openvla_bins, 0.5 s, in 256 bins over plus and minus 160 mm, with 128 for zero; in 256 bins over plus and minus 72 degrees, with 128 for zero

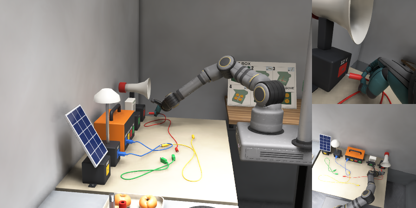R -8 56 1983, -51 70 50, 19 -48 86, 0, tips 12 32 90, 16 42 91, 6 38 52. Base. Camera 579, 1 -97 -25

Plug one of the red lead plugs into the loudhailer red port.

125 128 130 125 147 127 0 128 128 128 128 128 128 128 128 128 128 128 128
